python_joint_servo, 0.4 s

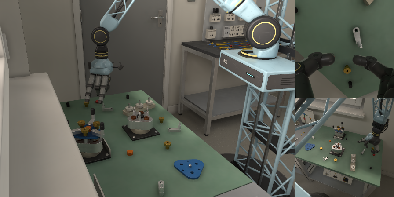R joints 25 47 12 98 -12 36 -75, 730 -186 71, 1 4 -100, 38 92 4, 37, tips 0 -33 158, 30 124 158, 0 27 160, -30 125 156. Torso joints 479. Base. Camera 792 1020 562, -21 -89 -40, -98 22 2
arm.servo_j([0.440, 0.829, 0.213, 1.710, -0.204, 0.623, -1.309])
arm.gripper.move(0.037)
arm.move_thumb(0.000, -0.033, 0.158)
arm.move_index(0.030, 0.124, 0.158)
arm.move_middle(0.000, 0.027, 0.160)
arm.move_ring(-0.030, 0.125, 0.156)
torso.move(0.479)
base.move(0.000, 0.000, 0.000)

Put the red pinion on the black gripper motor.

arm.servo_j([0.473, 0.896, 0.200, 1.620, -0.184, 0.636, -1.297])
arm.gripper.move(0.033)
arm.move_thumb(0.000, -0.029, 0.157)
arm.move_index(0.030, 0.125, 0.157)
arm.move_ring(-0.030, 0.125, 0.157)
